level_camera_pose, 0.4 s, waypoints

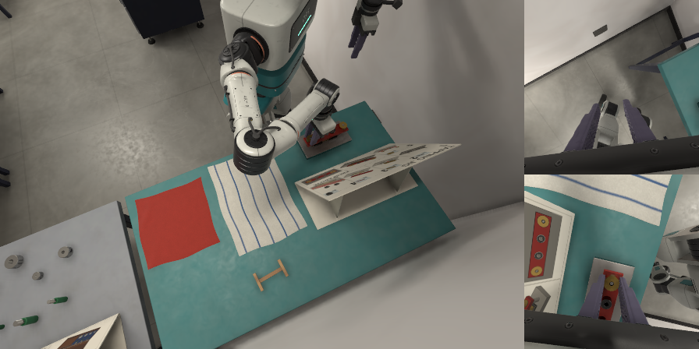R 162 831 457, 0 100 0, -48 0 88, 27. L 351 779 831, -1 100 0, 7 0 -100, 46. Base. Camera 1758, -2 94 35, 100 2 0
R541708364500600500452500588027 L588695458499600500507500400046 B500500500

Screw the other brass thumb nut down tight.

R540708364500600500536500593000
